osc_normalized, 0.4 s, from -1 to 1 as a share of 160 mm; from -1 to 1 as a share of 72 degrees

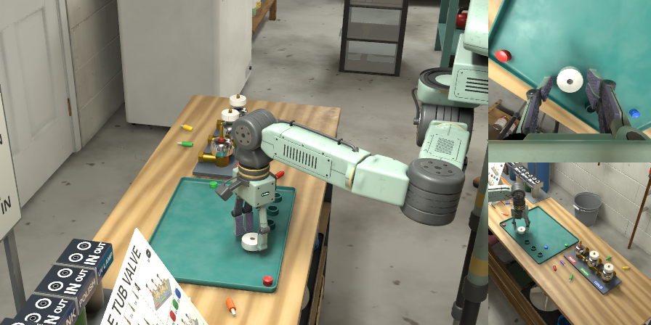R 572 267 43, 0 0 -100, 79 -62 0, 59. Camera 205 1430 869, 28 -84 -47, -95 -32 1

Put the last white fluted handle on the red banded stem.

[-0.001, -0.002, -0.029, 0.000, 0.000, 0.000, 0.36]
